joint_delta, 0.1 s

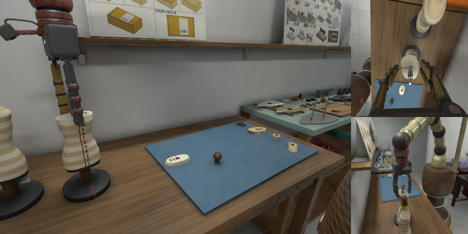R joints -36 35 19 60 1 66 121, 617 430 220, -3 0 -100, 100 7 -3, 66. Torso joints 180. Camera 148 473 355, 76 -55 -34, -58 -81 1

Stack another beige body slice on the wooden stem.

R500495496500500510500500
